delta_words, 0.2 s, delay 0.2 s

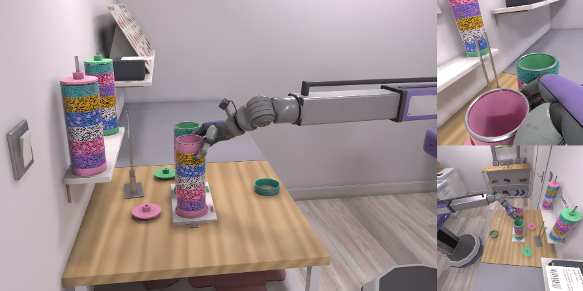R -73 402 1078, -68 69 -25, -35 -1 94, 93, tips 15 -7 122, 21 102 119, 4 101 123, -13 100 120, -28 97 101. Base. Camera 611, 0 34 94, 100 0 0

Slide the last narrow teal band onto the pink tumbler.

R right 8 up 1 away 3t500500500i501499500m500501500r500502500l500503499 B500500500
